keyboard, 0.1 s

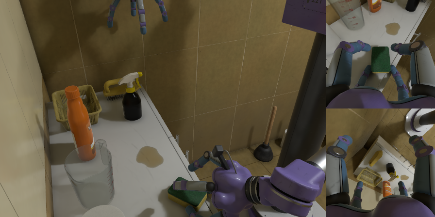R -107 365 1113, 0 100 0, 25 0 -97, 195, tips 0 -110 179, 109 0 179, 0 109 179, -109 0 179. L 65 620 498, -67 56 49, 9 -59 80, 87, tips 0 53 178, 52 0 178, 1 -54 179, -54 1 179. Camera 674, -1 58 81, 100 2 0

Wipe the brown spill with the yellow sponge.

L> s1 x17 thumb 0 9 5 index 16 0 7 middle 0 -15 6 ring -15 0 6
